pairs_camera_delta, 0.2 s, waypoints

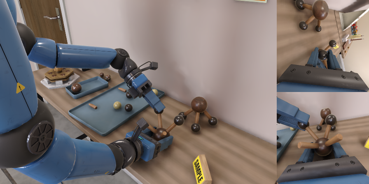R 74 144 738, 67 -12 73, 73 33 -61, 58. L 71 55 761, 62 77 -15, 3 -21 -98, 31. Base. Camera 1327, -4 -86 -50

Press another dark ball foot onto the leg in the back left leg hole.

R: position x=+0 y=+2 z=+1 rotation rx=-0.1 ry=+0.7 rz=+0.6 grip=-10 | L: position x=+1 y=+7 z=-1 grip=-31 | base forward=+0 left=-1 turn_left=+0.0
